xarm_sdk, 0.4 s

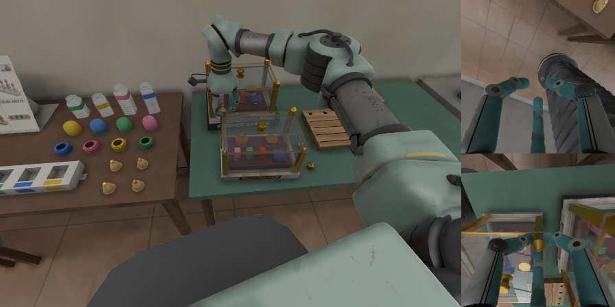R 622 -190 178, 0 0 -100, 68 -73 0, 20, tips 0 -17 146, 16 9 146, -15 9 146. L 299 345 272, 0 0 -100, 67 -74 0, 34, tips 0 25 146, 21 -13 147, -22 -13 147. Base. Camera 94 -25 635, 58 -21 -79, -34 -94 0
right.set_servo_cartesian([622.4, -190.5, 178.3, -180.0, 0.3, 42.8])
right.set_gripper_position(118)
right.move_thumb(0.0, -17.3, 146.3)
right.move_index(16.2, 9.1, 146.0)
right.move_middle(-15.2, 8.9, 146.4)
left.set_servo_cartesian([298.7, 344.5, 272.5, 179.8, 0.0, 42.3])
left.set_gripper_position(205)
left.move_thumb(0.0, 25.2, 146.3)
left.move_index(21.5, -12.6, 146.8)
left.move_middle(-21.8, -12.9, 146.7)
base.move(0.0, 0.0, 0.0)

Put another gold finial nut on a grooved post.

right.set_servo_cartesian([622.3, -190.4, 174.7, -180.0, 0.3, 41.0])
right.set_gripper_position(27)
right.move_thumb(0.0, -9.9, 143.1)
right.move_index(7.0, 3.9, 141.8)
right.move_middle(-5.2, 2.8, 141.4)
left.set_servo_cartesian([298.7, 344.7, 272.4, 179.8, 0.0, 42.3])
left.move_thumb(0.0, 25.3, 146.2)
left.move_index(21.4, -12.6, 146.9)
left.move_middle(-21.7, -12.9, 146.7)
base.move(0.0, 0.2, 0.0)
